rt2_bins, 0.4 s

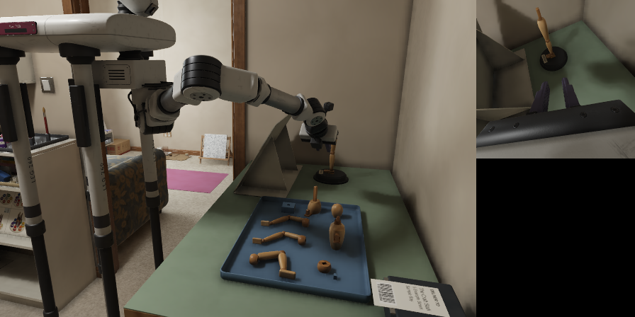R 763 195 182, 16 74 -65, 98 -21 0, 26. Base. Camera 786 -991 477, -25 93 -28, 96 26 -1

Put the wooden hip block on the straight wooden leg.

0 115 59 106 127 128 107 186 128 128 128
